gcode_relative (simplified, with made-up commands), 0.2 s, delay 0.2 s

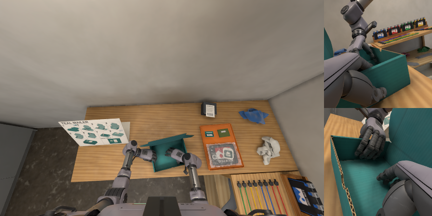R 153 -83 819, -20 22 -96, 57 82 6, 96, tips 15 -10 123, 26 105 125, 5 106 125, -16 107 121, -40 102 103. L 135 80 826, -39 -35 -86, -6 93 -35, 6, tips 21 -46 123, 22 -67 125, 5 -66 125, -12 -64 121, -33 -72 109. Base. Head 0 69. Camera 216 0 1794, 36 0 -93, 0 -100 0

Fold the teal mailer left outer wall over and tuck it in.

T1 G91 G1 X0.6 Y-0.8 Z0.6 A-0.3 B0.1 C0.1 S96.0
T1 M100 (thumb) 1.1 -0.2 0.5
T2 G91 G1 X6.9 Y-0.5 Z15.4 A0.4 B-4.3 C-1.3 S0.2
